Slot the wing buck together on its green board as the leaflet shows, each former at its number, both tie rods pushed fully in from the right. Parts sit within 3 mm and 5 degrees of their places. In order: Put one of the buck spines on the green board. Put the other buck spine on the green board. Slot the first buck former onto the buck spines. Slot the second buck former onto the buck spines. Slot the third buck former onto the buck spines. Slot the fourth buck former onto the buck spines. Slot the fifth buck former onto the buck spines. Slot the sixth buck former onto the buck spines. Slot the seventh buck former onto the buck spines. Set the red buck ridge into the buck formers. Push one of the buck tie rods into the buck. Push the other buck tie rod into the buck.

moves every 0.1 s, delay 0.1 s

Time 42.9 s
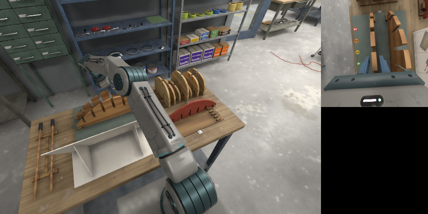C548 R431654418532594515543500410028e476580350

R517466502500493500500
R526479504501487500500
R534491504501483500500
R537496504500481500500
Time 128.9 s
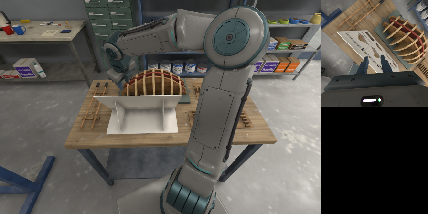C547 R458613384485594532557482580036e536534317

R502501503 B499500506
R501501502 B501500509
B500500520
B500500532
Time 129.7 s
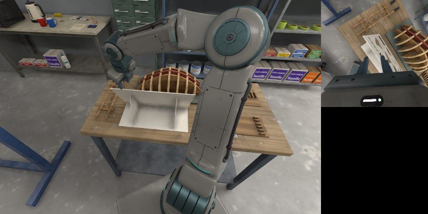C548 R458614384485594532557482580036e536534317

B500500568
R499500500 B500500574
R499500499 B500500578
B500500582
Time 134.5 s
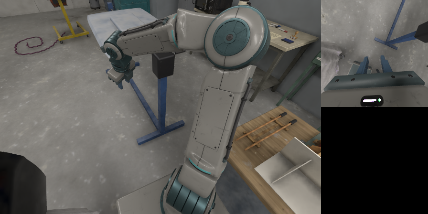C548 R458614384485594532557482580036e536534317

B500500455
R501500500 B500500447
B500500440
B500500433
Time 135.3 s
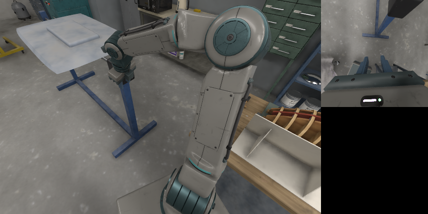C548 R458614384485594532557482580036e536534317

B500500415
B500500415
B500500416
B500500418
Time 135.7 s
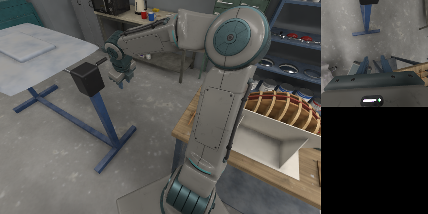C548 R458614384485594532557482580036e536534317

B500500422
B500500428
B500500435
B500500442
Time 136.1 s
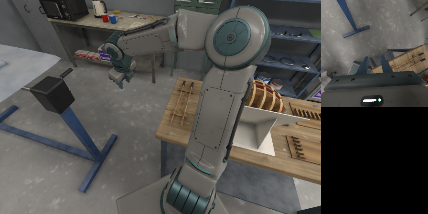C548 R458614384485594532557482580036e536534317

B500500450
B500500459
B500500468
R499499500 B500500478
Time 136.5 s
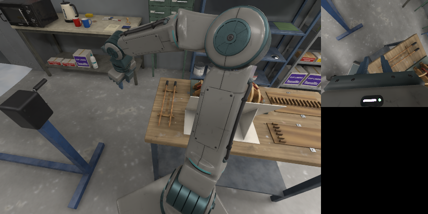C548 R458614384485594532557482580036e536534317

B500500488
R499500499 B501500494
B504500488
B510500473
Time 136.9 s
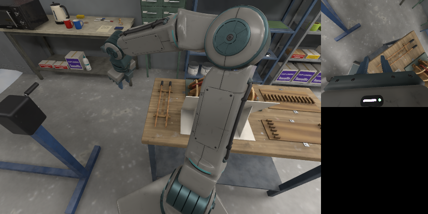C548 R458613384485594532557482580036e536534317

B515500456
R501501503 B520499443
B523499433
R501500501 B525498427
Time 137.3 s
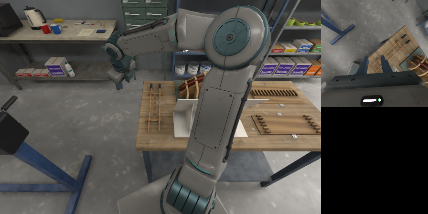C548 R458614384485594532557482580036e536534317

B526498424
B527498423
B526498427
B523498432
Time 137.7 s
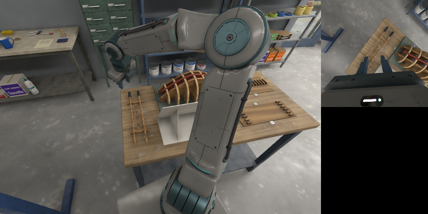C548 R458614384485594532557482580036e536534317

B520499442
B516499455
B512499468
R499499499 B507500482
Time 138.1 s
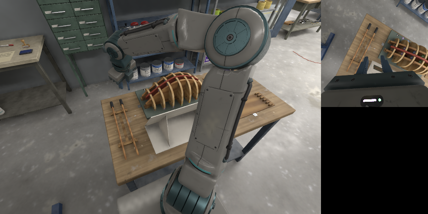C548 R458614384485594532557482580036e536534317

R500499498
R499499498
hold
hold
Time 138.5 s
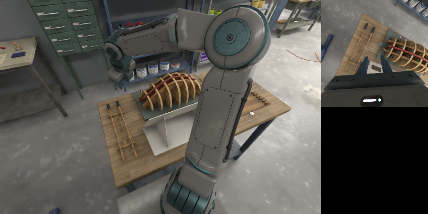C548 R458613384485594532557482580036e536534317

hold
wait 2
R500501500
R499503501498501501500
R499505503497502502500e498503506
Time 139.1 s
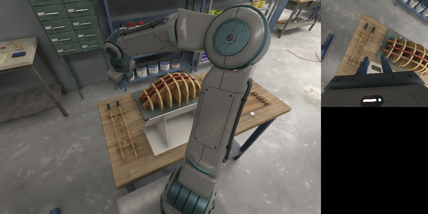C548 R458614384485594532558482580036e536534317

R498508505495503502500e496503508
R497512505494504503500e494505511
R496515506492505503500e494507514
R495518508491506504500e492509517
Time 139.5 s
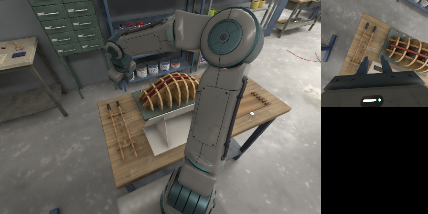C548 R457618386483595525562490578036e534536322

R494522509490506504500e489510519
R492526510489507504500e486512521
R491528511488508504500e483513522
R490531511488509503500e480515523
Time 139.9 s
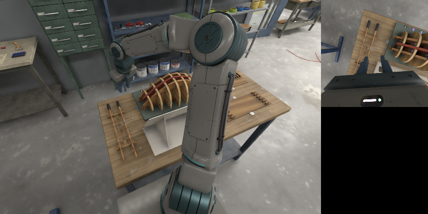C548 R454628390480597512569505572036e528541331

R490534512489510502500e476516522
R489537512489510502500e473518521
R489538513490510501500e469519520
R489539514491511500500e465519519
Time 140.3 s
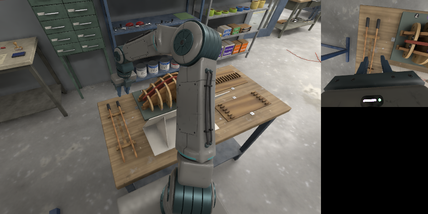C548 R450642395478597498578519559036e517548340

R488539515493511499500e462520516
R487538516495510498500e460521513
R487536517497509497500e458522509
R487533517499509497500e456521504
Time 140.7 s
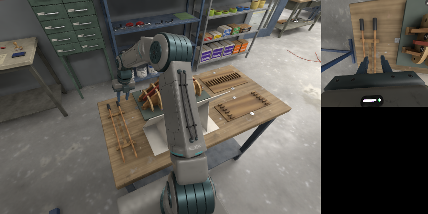C548 R445659401479597492587522545036e501558346

R487529518502508497500e456520500
R485523519504506496500e456520497
R483518519505505496500e456520494
R481513518507503497500e458519490
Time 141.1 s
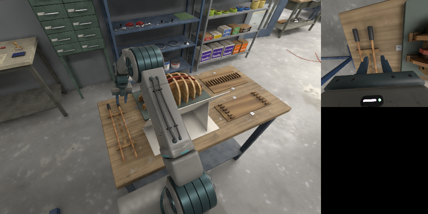C548 R439670409484599496592517536036e482567345

R479508517508502497500e460518487
R477503516509501497500e463516485
R475498514510500498500e464515484
R474495512510499499500e469513483
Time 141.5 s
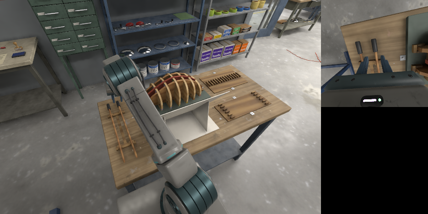C548 R430673416488599507593509535036e467574339

R473492509509498499500e473513483
R474491508508498499500e477511484
R476492505508497499500e480509485
R479491503507497500500e484506487
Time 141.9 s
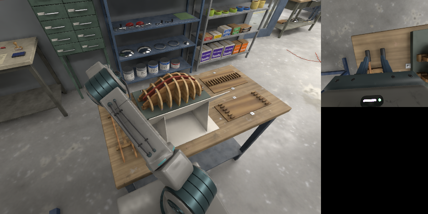C548 R419670420489598519592503538036e457579333

R483493502505498500500e487507489
R488494502504499500500e491504492
R493497501e495502495
R497498500
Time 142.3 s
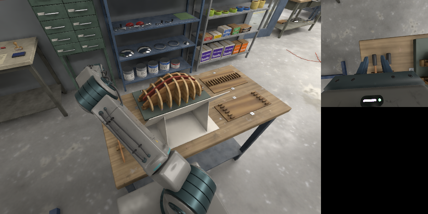C548 R412667421489596526591500541036e453581330

hold
R500500500
hold
R500501500
R501509500
R501519499
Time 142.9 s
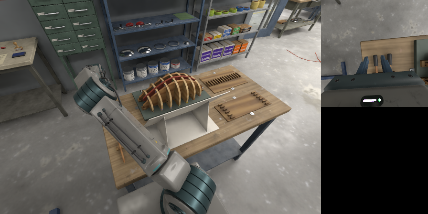C548 R412668421489596526591500541036e452581330

R501527498
R500529498
R501528499500499499500
R501525499
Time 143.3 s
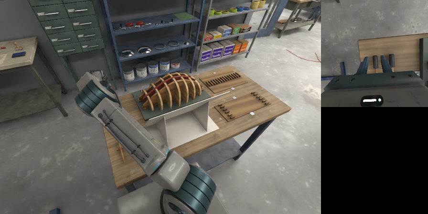C548 R412679420489596526591500541036e451587332

R500521499
R500516499
R500513500
R500511500
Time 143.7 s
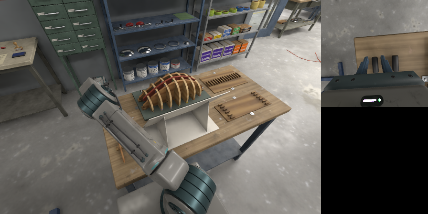C548 R412687419489596526591499542036e450591333

R500507501
hold
hold
R501500500500500500464
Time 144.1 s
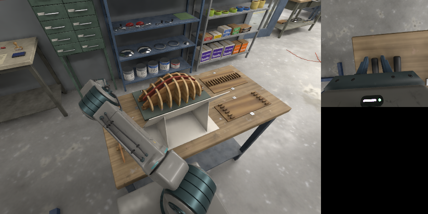C548 R412689420489596526591499542036e450592333

hold
hold
hold
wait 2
R500490499
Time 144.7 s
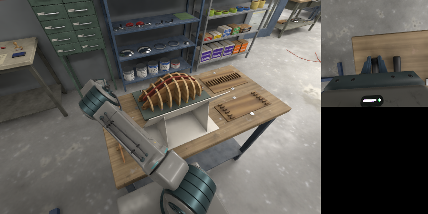C548 R412689420489596526591499542018e450592333

R497482498500499500500
R487481491501493499500
R477487483502487498500
R469490478503483498500e490494483
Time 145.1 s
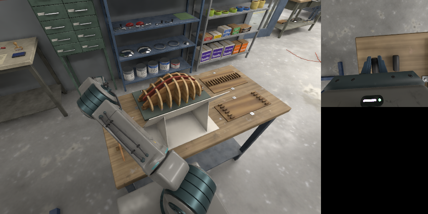C548 R409684417488596526588498547018e449587330

R466489476503482498500
R465489475502482497500
R464489476502482497500
R465490476503482498500
